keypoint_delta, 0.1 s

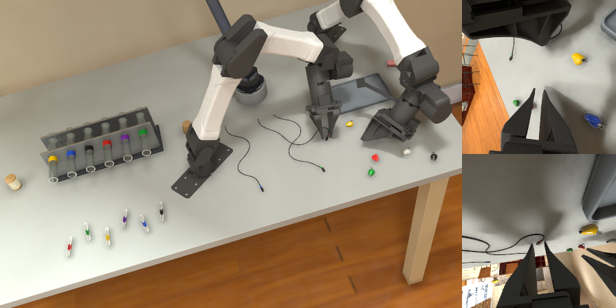R 76 1113 943, 7 73 -67, 99 0 11, 20. L 177 1092 905, -56 77 -30, 49 60 63, 15. Camera 1126, -13 77 63, 99 17 0

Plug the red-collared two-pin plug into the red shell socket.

R501500500500501500500501500 L500500500500499500500500500
